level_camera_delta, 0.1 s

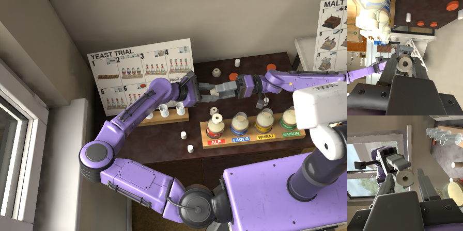R 61 967 600, -99 0 -16, -2 99 13, 50. L 41 965 596, 85 48 21, -16 -13 98, 35. Base. Camera 1193, -10 88 47, 99 11 0

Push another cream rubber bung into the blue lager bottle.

R500500500500500500450 L500500500500500500490 B500500500
